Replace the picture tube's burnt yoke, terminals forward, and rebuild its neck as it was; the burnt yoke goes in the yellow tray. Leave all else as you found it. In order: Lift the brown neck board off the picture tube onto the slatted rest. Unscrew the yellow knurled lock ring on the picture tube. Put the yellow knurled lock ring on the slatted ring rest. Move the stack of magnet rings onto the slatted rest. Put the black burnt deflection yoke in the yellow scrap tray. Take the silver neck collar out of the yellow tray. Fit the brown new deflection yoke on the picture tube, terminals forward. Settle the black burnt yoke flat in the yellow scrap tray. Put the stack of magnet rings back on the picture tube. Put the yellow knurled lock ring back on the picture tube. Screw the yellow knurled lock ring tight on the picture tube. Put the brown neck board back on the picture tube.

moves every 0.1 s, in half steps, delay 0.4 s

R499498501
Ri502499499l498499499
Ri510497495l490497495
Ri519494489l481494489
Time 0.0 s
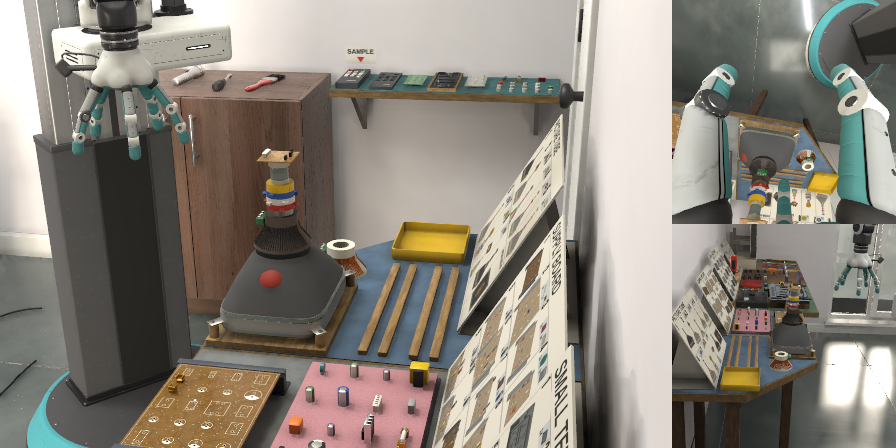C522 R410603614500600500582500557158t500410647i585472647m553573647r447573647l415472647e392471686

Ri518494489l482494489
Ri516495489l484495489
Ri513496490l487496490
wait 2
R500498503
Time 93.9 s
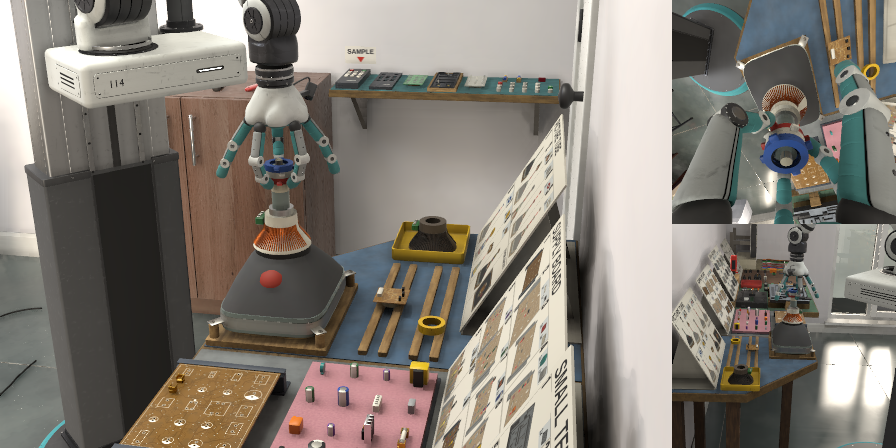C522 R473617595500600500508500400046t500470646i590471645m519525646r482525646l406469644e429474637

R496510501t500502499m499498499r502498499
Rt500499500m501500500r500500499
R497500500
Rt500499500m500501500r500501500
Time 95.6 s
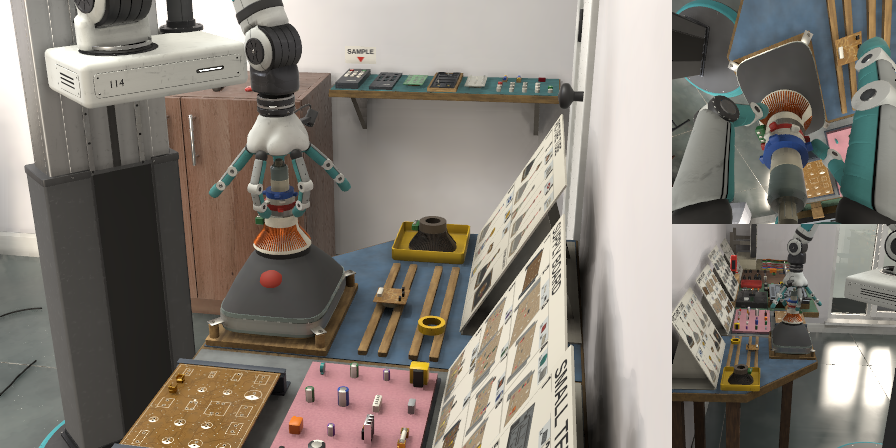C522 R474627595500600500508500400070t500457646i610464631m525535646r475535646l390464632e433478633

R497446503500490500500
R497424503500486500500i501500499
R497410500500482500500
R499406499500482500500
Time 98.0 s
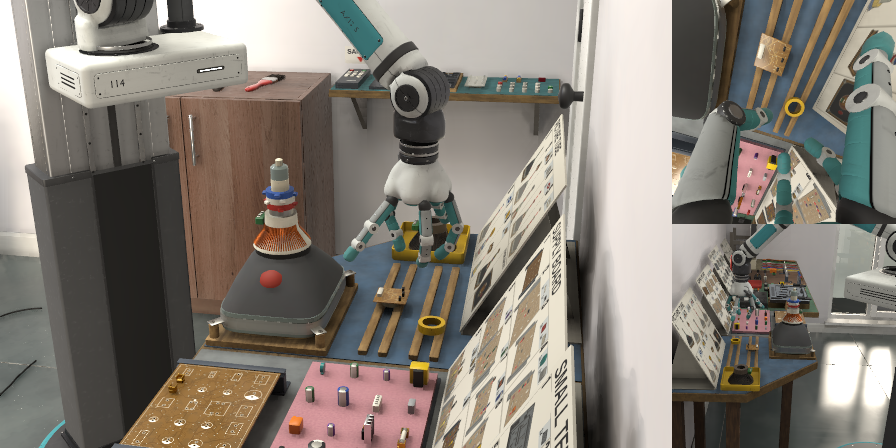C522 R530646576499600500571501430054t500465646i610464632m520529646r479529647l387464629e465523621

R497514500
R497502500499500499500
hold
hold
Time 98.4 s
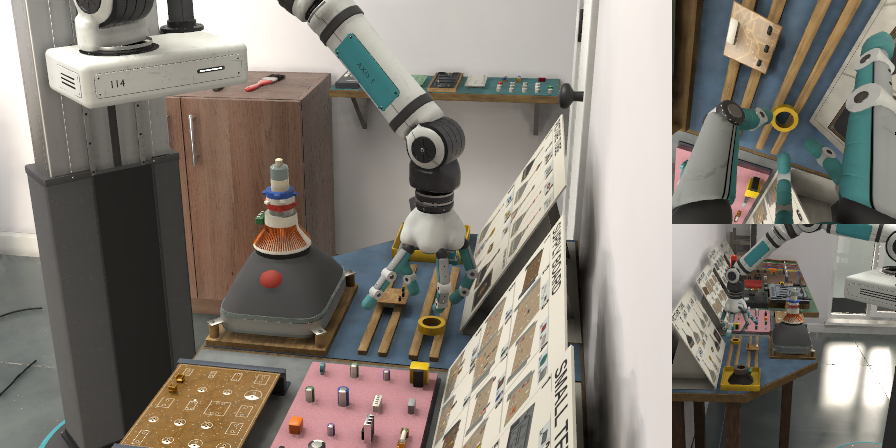C522 R533663575499600501573501432054t500465646i611464631m520529646r479529647l387464629e468535619

hold
R497504500
R497514500
R497526500
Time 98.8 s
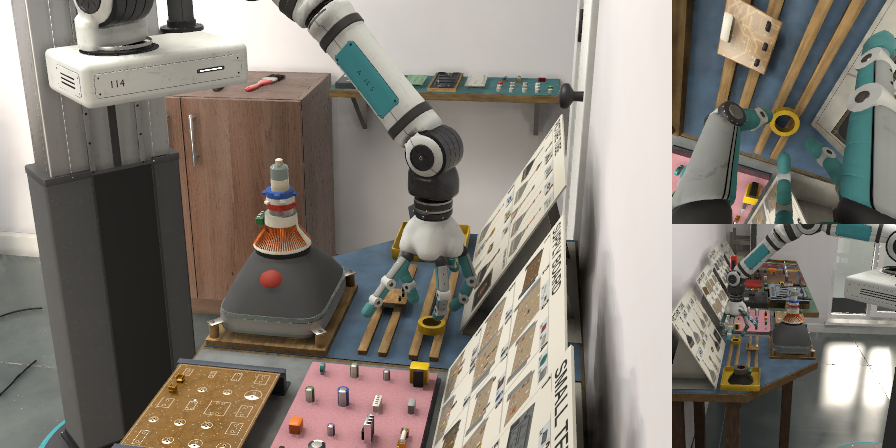C522 R533663575500600500573500432054t500465647i611464631m520529646r479529647l387464629e468535619

R499532501
R499526501
R496518501t500503500i502500498m500499500r501498500
R497508500t500506500m498496500r503496500
R497502500r503496500
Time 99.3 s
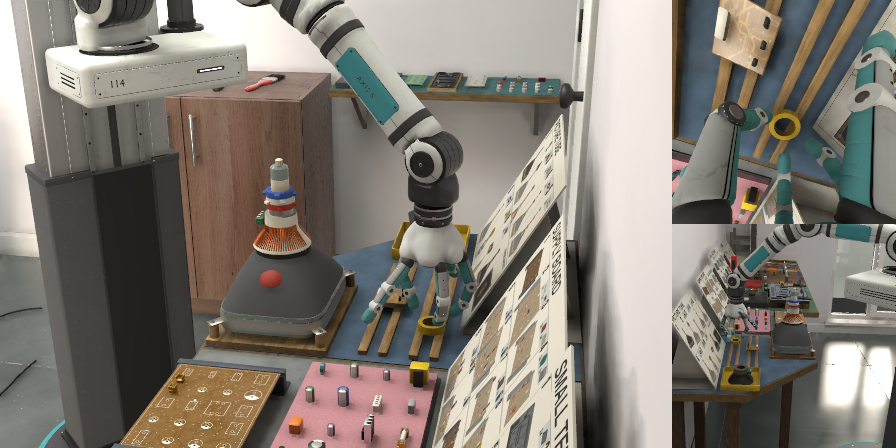C522 R533668575500600500573500432054t500465647i611464631m520529646r479529647l387464629e469541619

Rt500506500m497496500r503496500
Rm497496500r503496500
Rr503496500
Rt500503498m499499499r501498499
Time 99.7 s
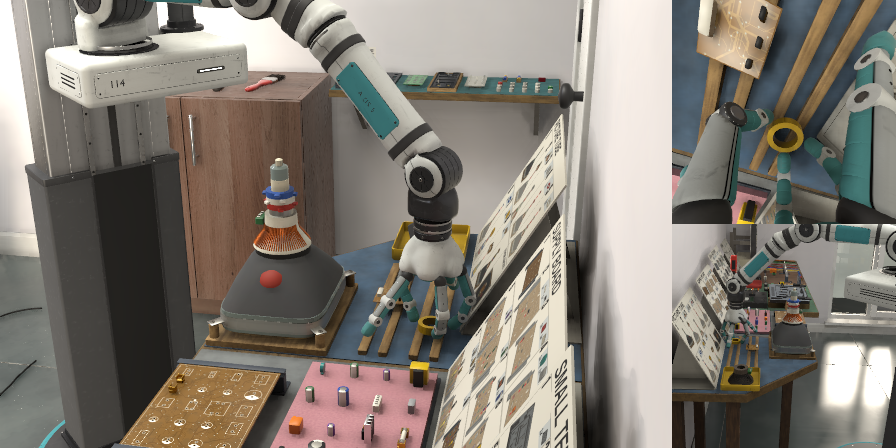C522 R534672575500600500573500432049t500469647i611464631m520527646r481526647l387464629e469543618

Rt500510496i500500499m496495497r504494497l503501503
Rt500515493i497501503m493491495r507491495l506502505
Ri494502505m493490495r508490494
Rt500514493i494502504m492489495r508489494l506502505
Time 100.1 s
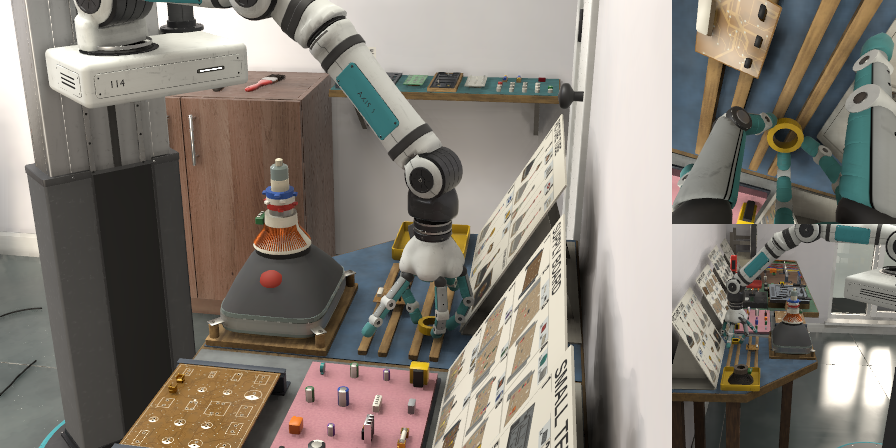C522 R533672575500600500573500432041t500473647i610464632m518524647r483523647l387464629e469543618

R499496501t500513494i495502504l506502505
R499484501i494502504r507490495l506502505
R496468501i493502504l506502504
R491442503500494500500i495501503m493490495l506502504
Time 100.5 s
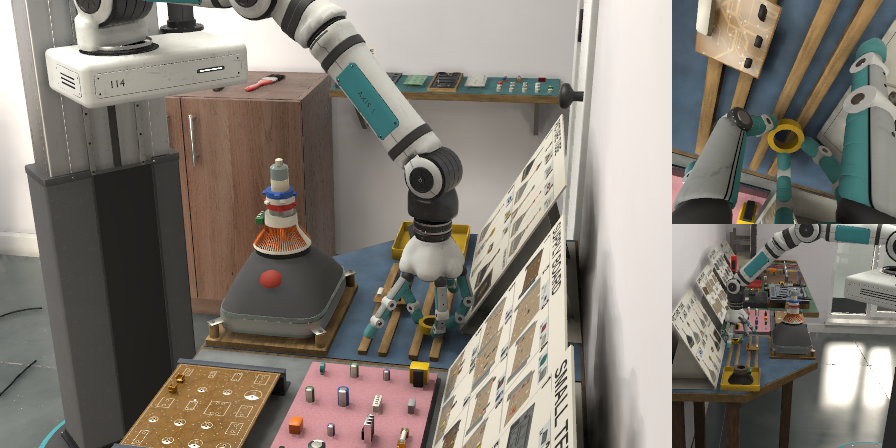C522 R533672575500600500573500432038t500475646i606466636m517524646r484522646l393465634e469543618

R483420505500488500500t500512494i495501503r507491495l505501503
R470408509500480500500i495502503l506502503
R456408514500472500500
R450418517500466500500i497501501l504501502
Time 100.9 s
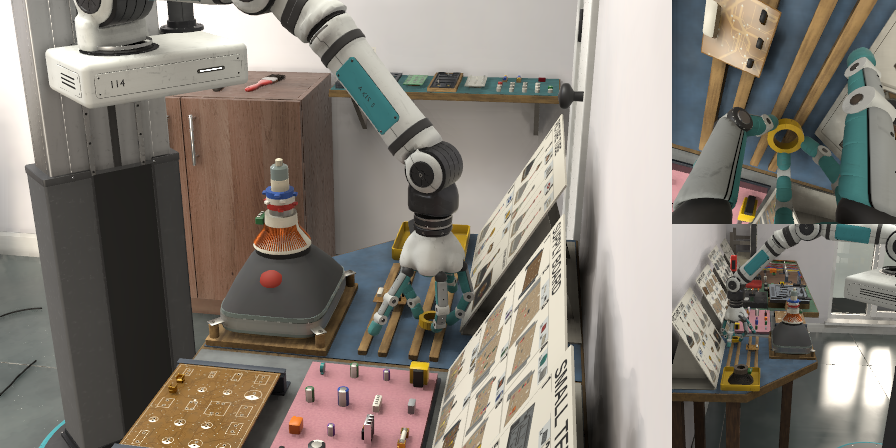C522 R533667575500600500574500432038t500475646i598469641m517524646r484522646l400468639e468536619

R447430517501464501500i498500501r508491495l505502502
R447436517501464501500
R447436517501462501500i497501501l504501502
R447436517501462501500i498501501
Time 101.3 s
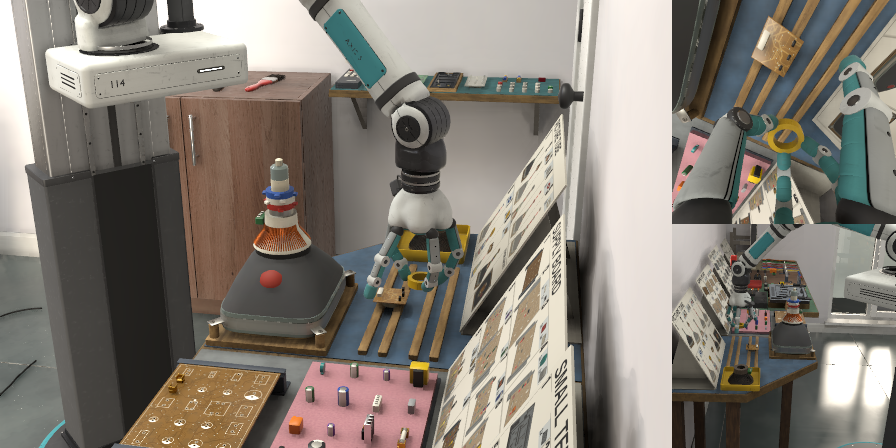C522 R526648577501600499584499447038t500475646i593470644m517524646r484522646l406470643e462514621

R449436515501464501500
R449434515500464500500
R447434517500464500500
R448436518500464503500
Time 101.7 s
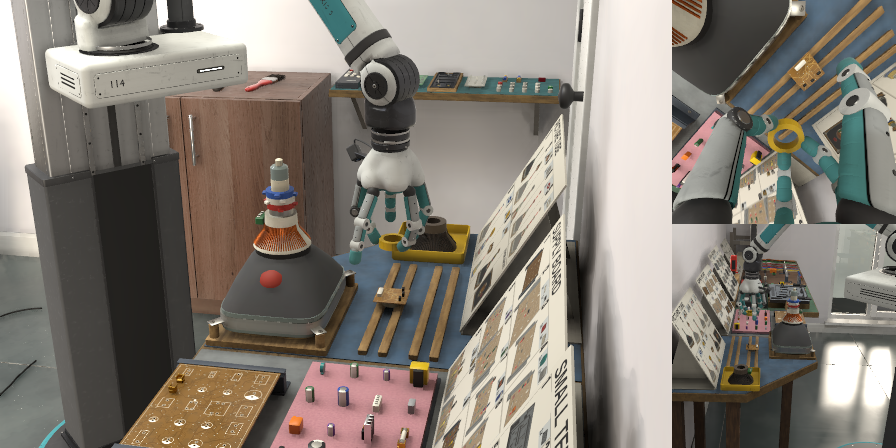C522 R515634581501600500596499473038t500475646i590471645m517523646r484522646l410471645e454498625

R448436518500464503500
R447436517501464501500
R446436515500464500500
R447440517500464500500
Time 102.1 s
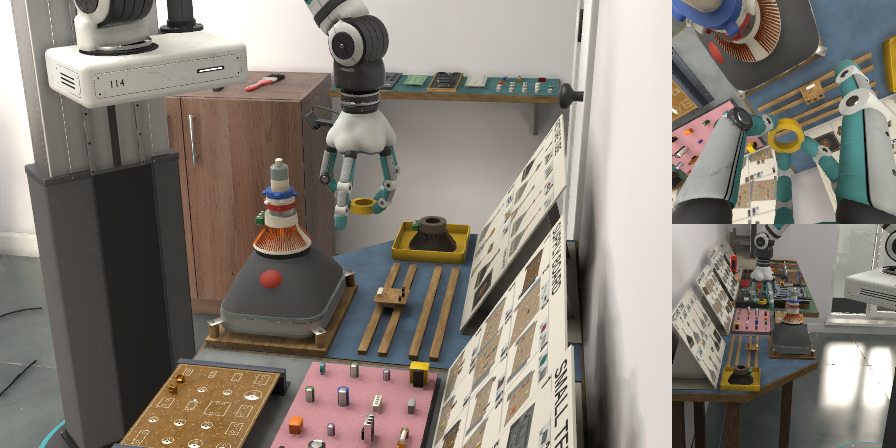C522 R504620584501600500600499501038t500475646i590471645m517523646r484522646l411471645e443485631

R444444519501464501500
R437458520501464501500
R433478522500464500500
R437500520500464500500
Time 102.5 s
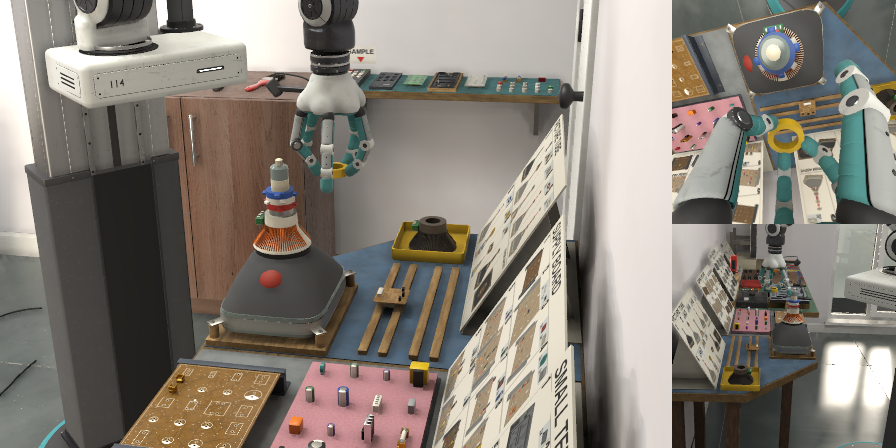C522 R492606588501600500596499529038t500475646i590471645m517523646r484522646l411471645e431474638

R447518517501466501500
R467526509500474503500i499500500m492490494
R486524502499484501500
R496514501500492500500
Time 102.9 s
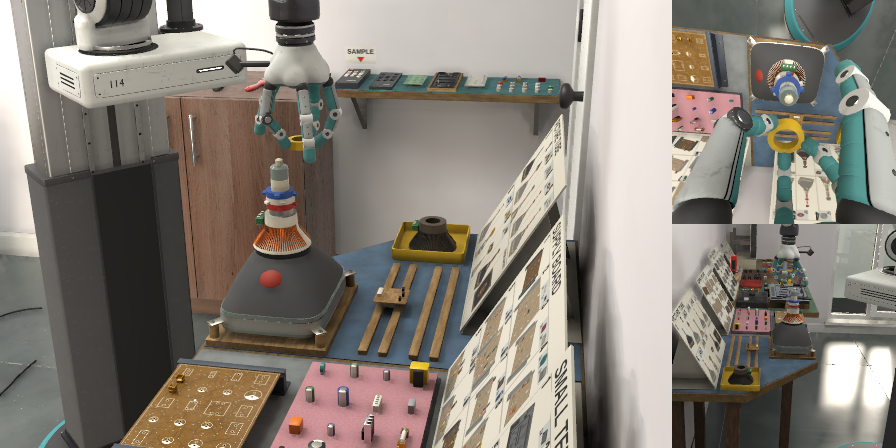C522 R479599592501600500584499554038t500475646i590471645m517523646r484522646l411471645e421468644

hold
Rt500513493m491489494r508490494
Rt500514493
Rr509490494
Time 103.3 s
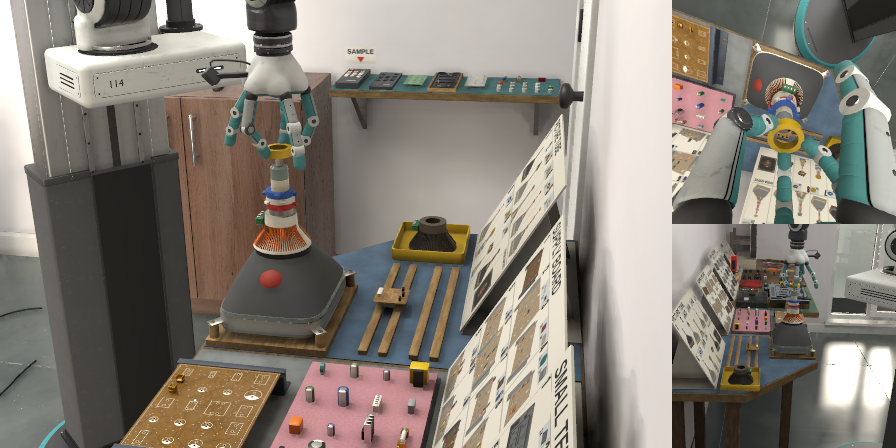C522 R473604594500600500573500568038t500475646i589471645m517523646r484522646l411471645e422469643

hold
hold
R497504500500494500500
R497510500500488500500
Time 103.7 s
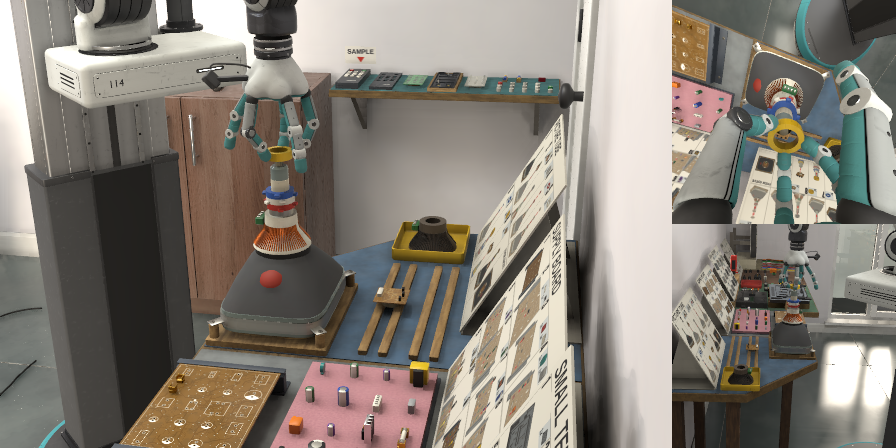C522 R474604594500600500573500568038t500475646i589471645m517523646r484522646l411471645e422469643

R497512500500484500500
R496514501499482499500
R496518501499482499500
R496520501500480500500
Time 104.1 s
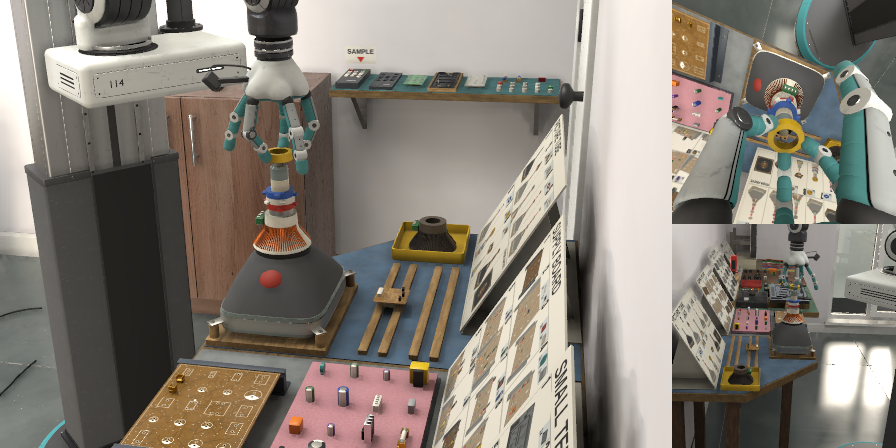C522 R474606594500600500569500573038t500475646i589471645m517523646r484522646l411471645e423469643

R497524500500472500500
R496530501500468500500
R496528501500472500500
R496520501500478500500
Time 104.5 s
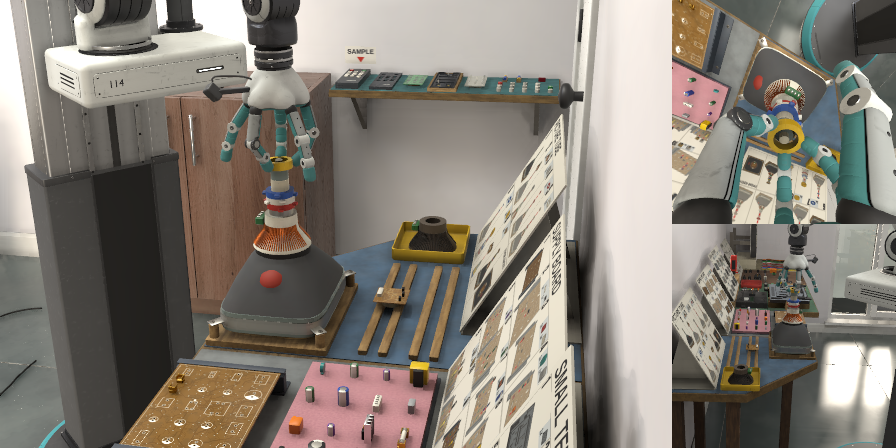C522 R474610594500600500559500581038t500475646i589471645m517523646r484522646l411471645e424471641

R497510503500488500500
hold
hold
R496500501501542499500
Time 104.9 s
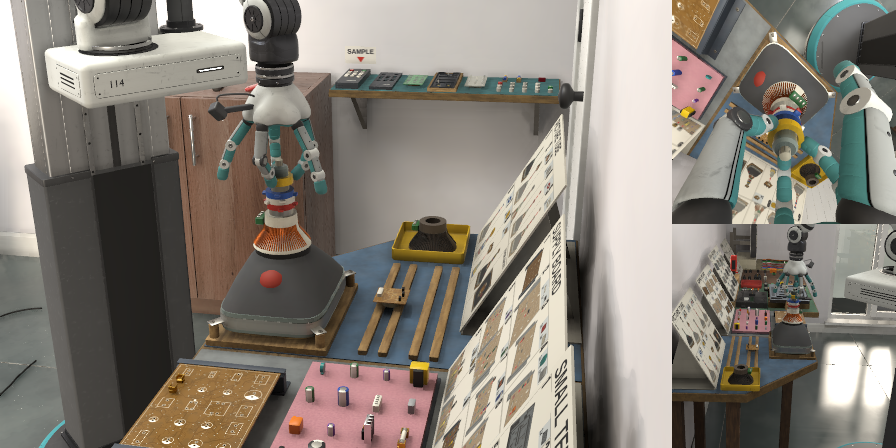C522 R474616594500600500540500592038t500475646i589471645m517523646r484522646l411471645e428473638

R496500501501586499500
R497500503500600500500
R497500503500602500500
R497500503500602500500
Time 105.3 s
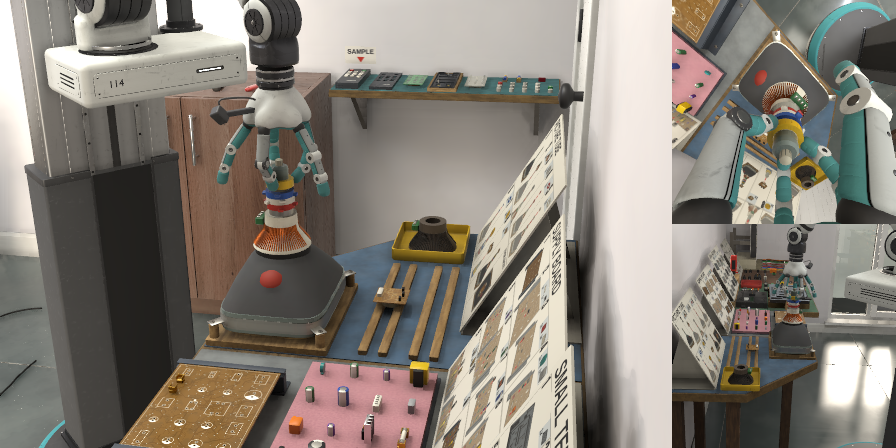C522 R474616594500600500550500587038t500475646i589471645m517523645r484522646l411471645e428473637

R497500503500602500500
R497500503501602499500
R499500501501602499500
R500500503500602500500
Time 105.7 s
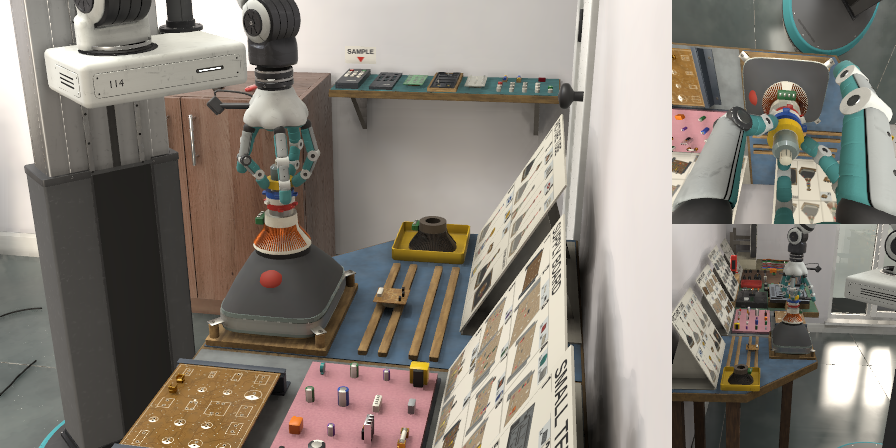C522 R473616594500600500596500528038t500475646i589471645m517523645r484522646l411471645e428473637

R500500503500602500500
R500500500501602499500
R500500500500602500500
R500500500500602500500
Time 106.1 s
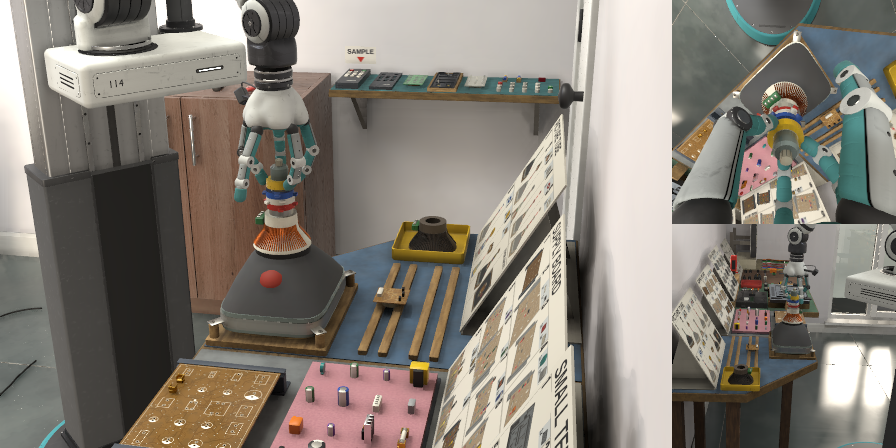C522 R473616594500600500588500453038t500475646i589471645m517523645r484522646l411471645e428473637

R500500500499602499500
R501500499499602499500
R500500497500602500500
R500500497500602500500
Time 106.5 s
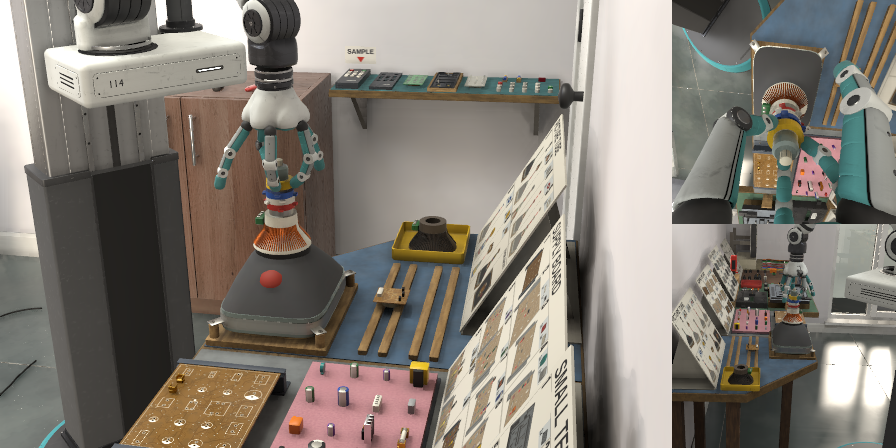C522 R473616594500600500531500405038t500475646i589471645m517523645r484522646l411471645e428473637

R500500497499602499500
R499500496499602499500
R497498497499602499500
R497500497500602500500
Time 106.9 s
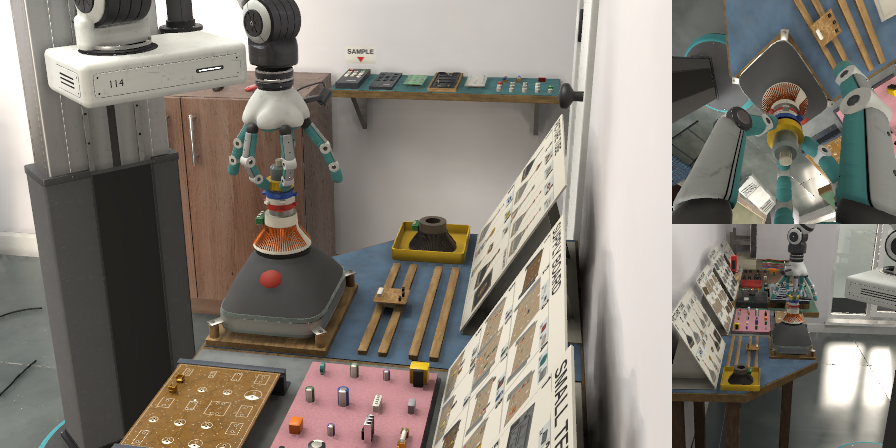C522 R473616595499600500448500415038t500475646i589471645m517523645r484522646l411471645e428473637

R497500497500602500500
R497498497500602500500t500512495m492492496r508493496
R497500497500600500500t500505498m497497498r503497498
R496500498500598500500t500499500m501500500r500501500
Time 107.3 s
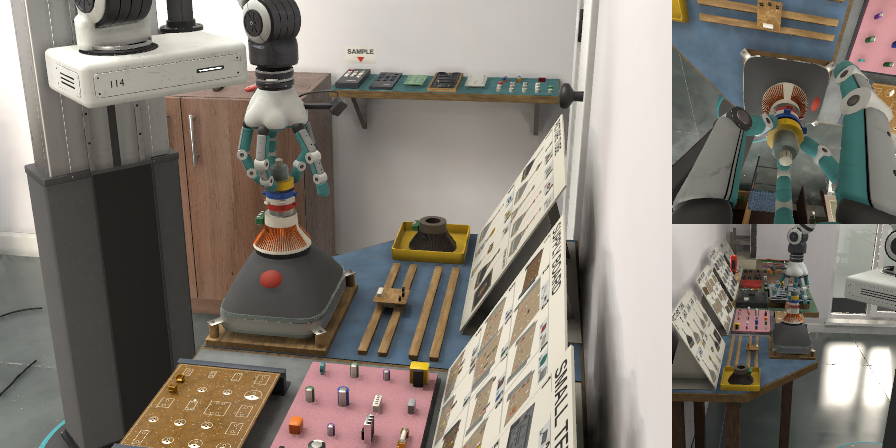C522 R474616594500600500403500475038t500474646i589471645m517523645r484522646l411471645e428473637

R496500498500566500500m501500500
R496500498500522500500t500499500m501500500r500501500
R496498498500468500500m501501500
R496498501500422500500t500498500m502503500r499502500
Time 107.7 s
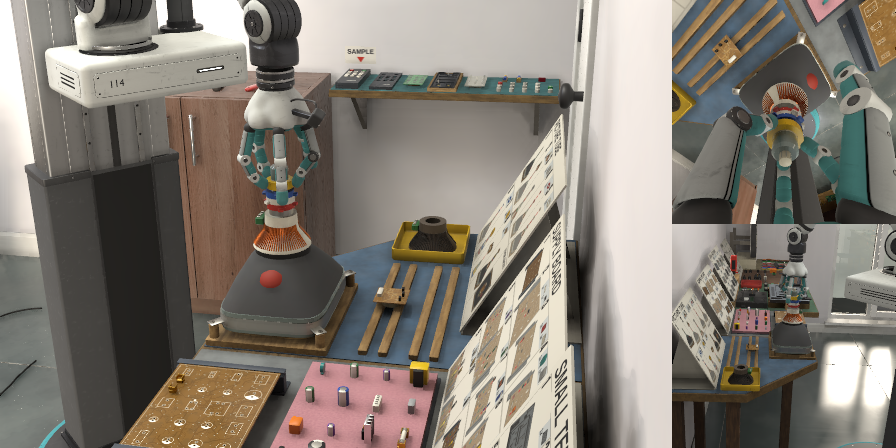C522 R474616594500600500408500540040t500474646i589471645m517523645r483522646l411471645e428473637

R496498501499402499500t500496499r498503499
R497498500499398499500m501502500r498502500
R497498500500398500500m499500500r499501500
R499498501500398500500t500498500i510497495m500500501r500501500l490497495
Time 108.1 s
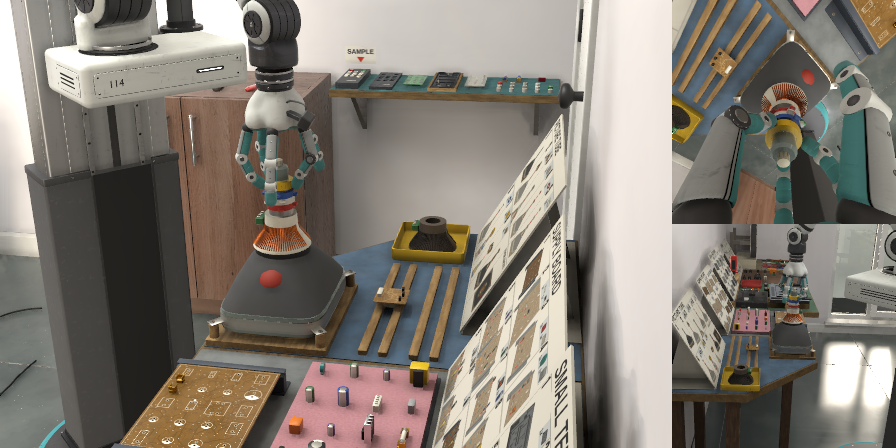C522 R473616594500600501402500522043t500472647i589471645m518524646r482524646l411471645e428473637

R499498501500398500500t500498501i516495491m500501501r500501501l485495491
R497498500500398500500i518494489l485495491
R497498500500398500500i513496491l487496491
R497498500499398499500i509497493m501501500l489497492
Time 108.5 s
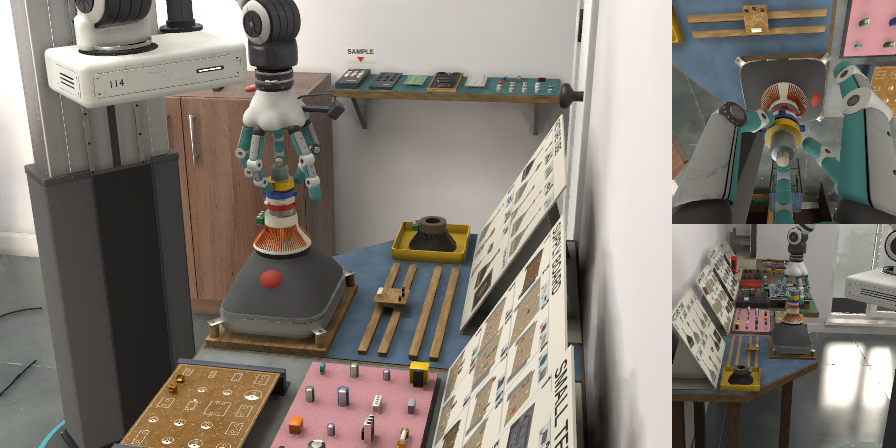C522 R474616594500600500416500446048t500468646i590471645m519526646r481526646l410470645e428473637

R497498500499396499500i505498495
R496498501500396500500i504499496l496499496
R496498501500398500500i504499496l497499497
R497498500500398500500i502499498l497499497
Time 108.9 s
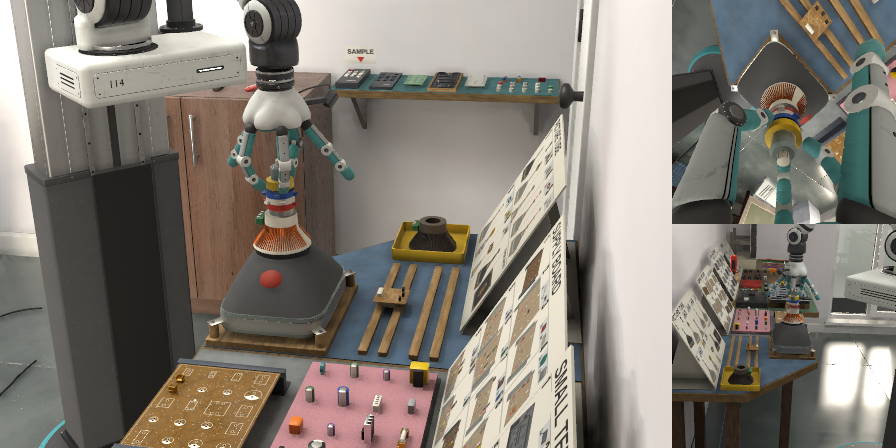C522 R474616594500600500479500402051t500466647i608465633m519527646r480527647l392465633e428473637

R497498500500398500500r500501500l497499497
R499500501500398500500i502499498l496499496
R499500501500398500500i504499496
R497498500500398500500
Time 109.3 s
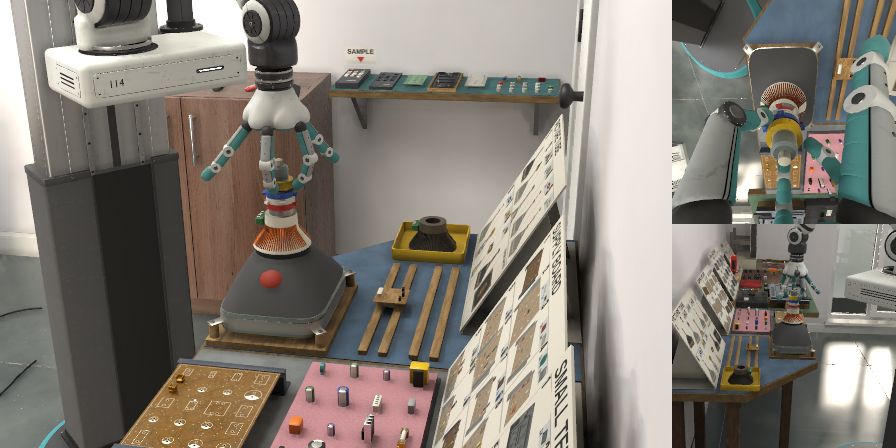C522 R473616594500600500555500417051t500466647i609465632m520527646r480527647l390464632e428473637

R497498500500398500500
R497498500500398500500i503499498
R497498500500398500500
R496498501500398500500i504499496
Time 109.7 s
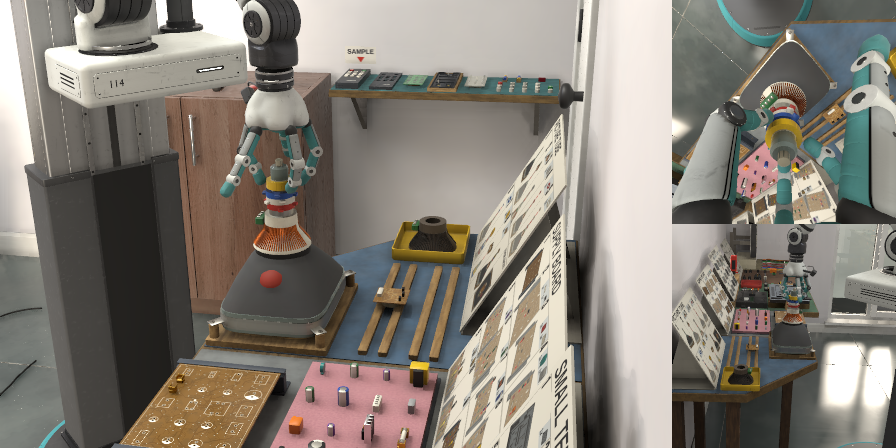C522 R474616594500600500598500480052t500466647i609464633m520527646r480528647l389465631e428473637

R496498501499398499500i502499498
R499498501499396499500
R497498500500398500500
R497498500500398500500
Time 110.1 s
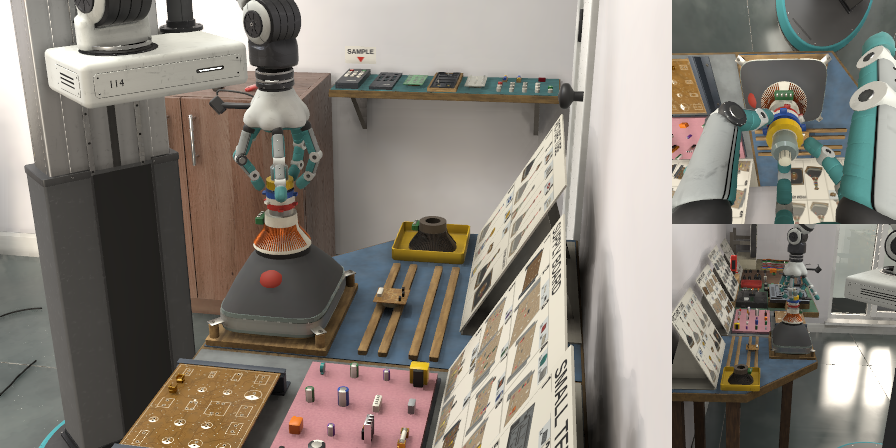C522 R473616594500600501583500556052t500466647i611464631m520527646r480528647l389465631e428473637

R497498500500398500500
R497498500499398499500t500504500m498498500r502496500l498499498
R497498500499398499500t500505500m497496500r503495500
R496498501500418500500t500505500
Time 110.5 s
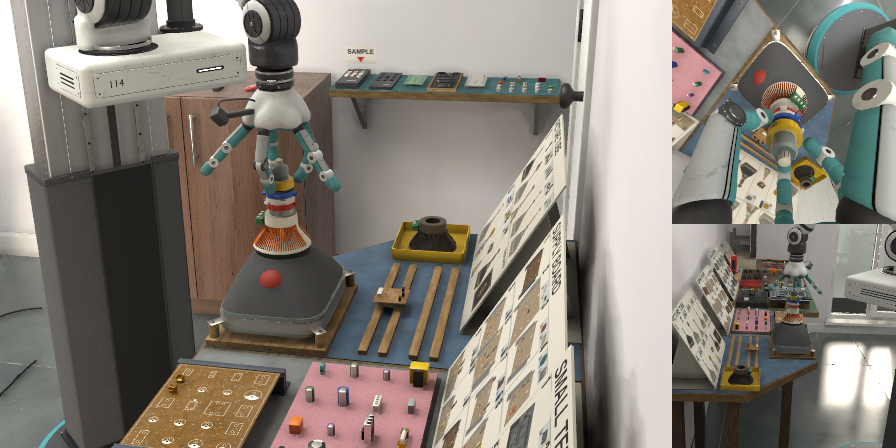C522 R473616594500600500519500598052t500466647i613463629m520527646r480528647l389465631e428473637

R497498503500458500500t500505500m497496500r503496500
Rt500501500m500499500r501499500
Rt500506497i498501502m497496498r504495497l499500499
Rt500511494i495502505m494493496r507491495l503501502
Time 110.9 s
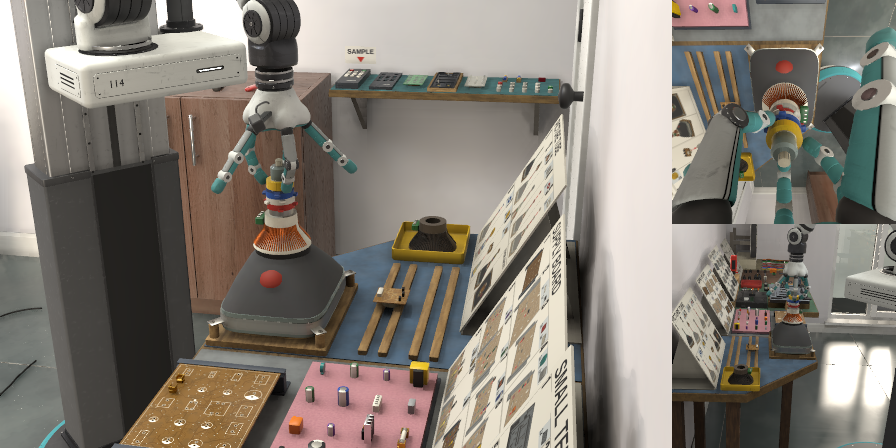C522 R473616594500600500446500584043t500471647i613463629m518524647r482524647l389464631e428473637

R497500500500520500500t500514493i494502505m493491495r508489494l506502505
R497498500500562500500t500514493i494502505m493490495r509489494l507502506
R497498500500592500500i494502505l505501504
R497498500500602500500i494502505r508489494
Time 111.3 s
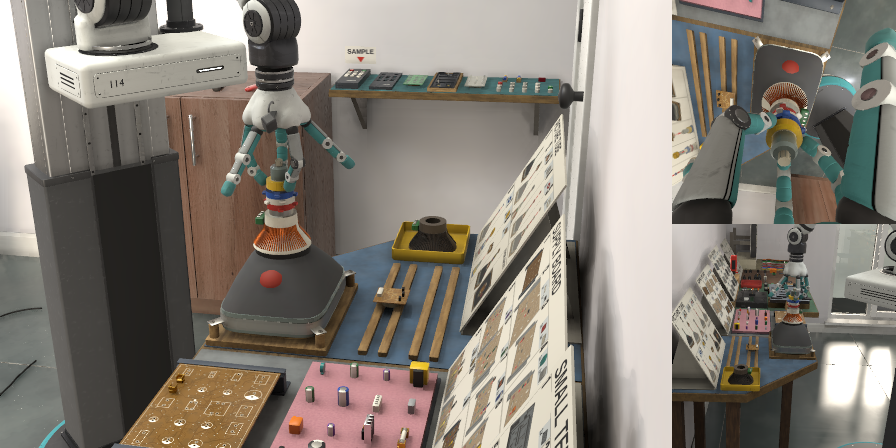C522 R474616594500600500444500583039t500473646i611464631m517523646r483523646l390465632e428473637

R497498500500604500500i494502505m492491495l502501501
R496498501500604500500i495502504l502501501
R496498501500602500500
R497498500500602500500l504501502
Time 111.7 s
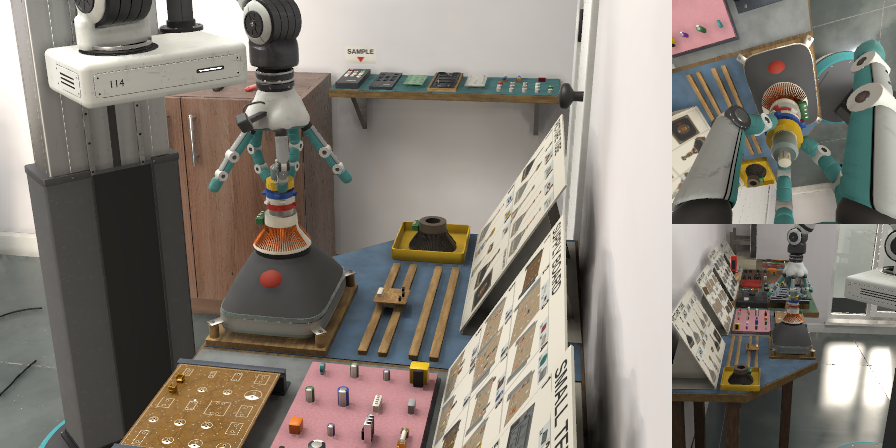C522 R474617594500600500502500600038t500474645i604466637m517522646r484522646l398467639e428473637

R497498500500604500500l506502503
R497498500500604500500
R497498500500604500500l506502503
R497498500500602500500l506502503
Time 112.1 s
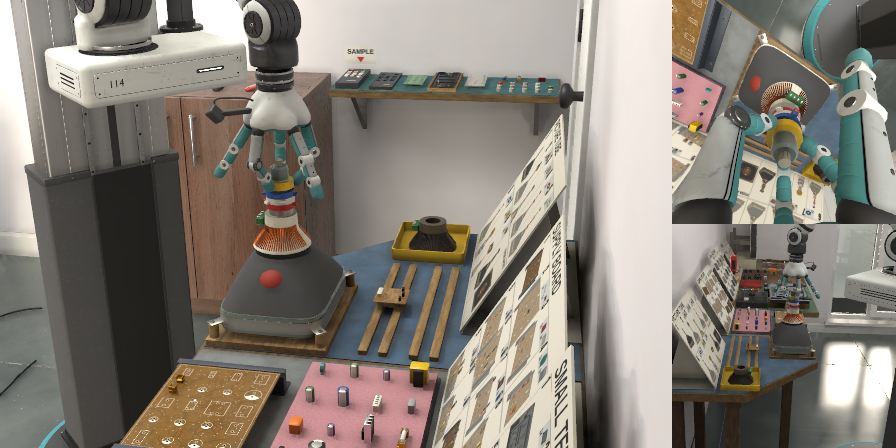C522 R474617594500600500579500561038t500474645i599468640m517522646r484522646l402468641e428473637

R497498500500602500500
R499498501500604500500
R499496501500604500500
R497496500500602500500
